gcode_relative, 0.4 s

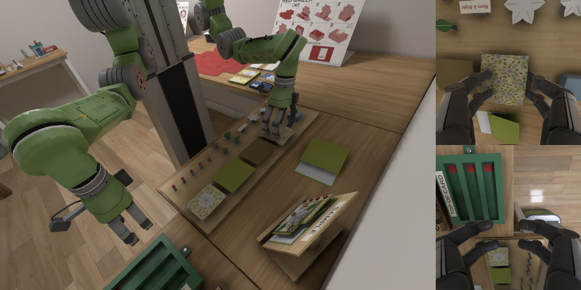R 388 -455 909, 0 3 -100, -100 -1 0, 37, tips 18 -30 132, 18 23 131, -18 23 131, -18 -23 131. L 424 56 841, 0 -17 -99, -1 99 -17, 56, tips 18 36 146, 18 -36 147, -18 -36 146, -18 38 147. Base. Camera 731 -429 1312, -60 43 -67, 70 69 -18

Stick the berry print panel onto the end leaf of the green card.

T1 G91 G1 X0.0 Y0.0 Z0.0 A0.0 B0.0 C0.0 S24.9
T1 M100 (thumb) 0.0 5.8 0.0
T1 M100 (index) 0.0 -2.0 0.3
T1 M100 (middle) 0.0 -2.7 0.6
T1 M100 (ring) 0.0 3.6 -0.3
T2 G91 G1 X0.2 Y-2.2 Z0.5
T2 M100 (thumb) 0.0 0.9 1.1
T2 M100 (index) 0.0 -1.5 -1.0
T2 M100 (middle) 0.0 -0.9 1.0
T2 M100 (ring) 0.0 0.5 -0.9
